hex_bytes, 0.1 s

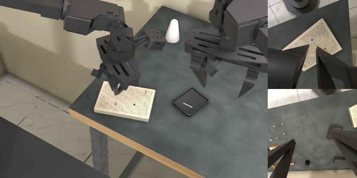R 187 535 492, 11 99 0, -89 9 44, 66. L -20 666 596, 1 100 0, -44 0 90, 14. Camera 732, 2 74 67, 100 -3 0

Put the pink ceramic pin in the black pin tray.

800800800800800800000801800821800800800C9A
